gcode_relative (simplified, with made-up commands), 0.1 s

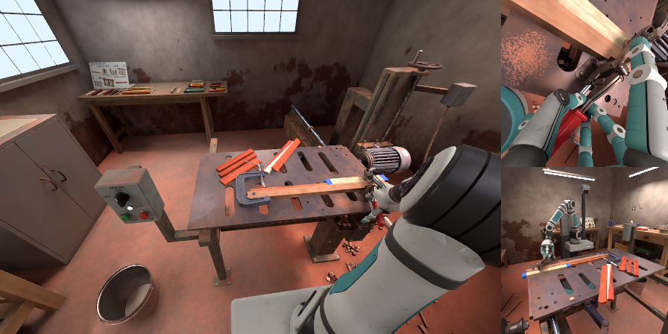R 423 -410 48, 48 -21 -85, -47 -88 -4, 7, tips 0 -9 145, 99 -32 140, 2 9 145, -8 14 145, -96 -31 142. Base. Head -7 40. Camera 22 175 630, 76 -9 -64, -12 -99 0

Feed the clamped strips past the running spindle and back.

G91 G1 X11.0 Y0.3 Z0.2 A0.0 B0.0 C0.0 S6.5
M100 (index) -5.5 1.2 2.5
M100 (ring) 0.6 0.1 -0.9
M100 (little) 3.6 0.7 0.8
